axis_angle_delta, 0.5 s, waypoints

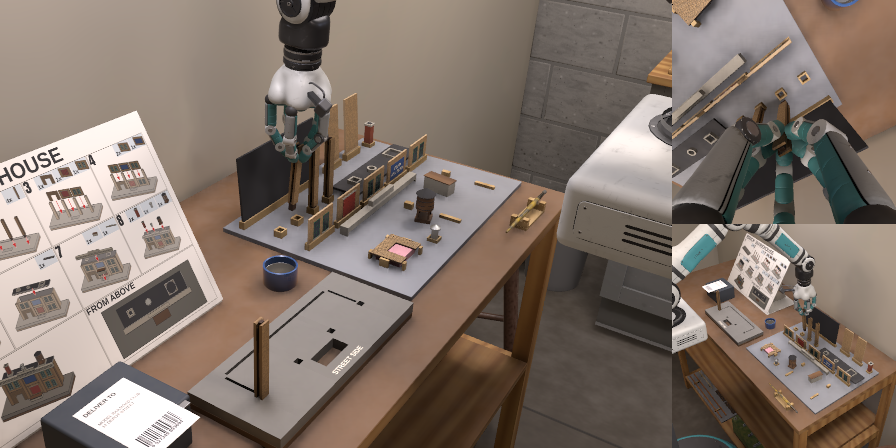R 669 -32 145, 5 0 -100, 100 2 5, 7, tips 0 -13 147, 11 -2 147, 6 9 146, -6 9 145, -12 -2 145. Base. Camera -16 952 690, 45 -74 -49, -84 -54 4

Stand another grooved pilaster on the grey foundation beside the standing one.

position: -0.6 0.9 0.5; rotation: -0.02 1.00 -0.06 0.1; gripper: 0.0; thumb: 0.0 1.9 -1.2; index: -2.4 0.4 -1.6; middle: -1.1 -1.8 -1.3; ring: 1.2 -1.8 -1.4; little: 2.2 0.3 -1.4
base: 0.0 0.0 0.0
